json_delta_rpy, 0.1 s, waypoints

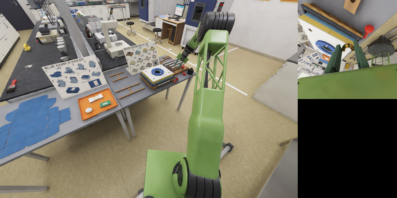R 982 8 136, -17 46 -87, -26 -88 -41, 34. Base. Head 5 49. Camera 17 201 704, 66 6 -75, 9 -100 0

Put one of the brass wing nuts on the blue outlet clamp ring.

{"arm": {"position": {"x": -2.0, "y": 26.6, "z": 6.6}, "rotation": {"roll": 4.4, "pitch": 10.3, "yaw": -4.5}, "grip": 0.28}}
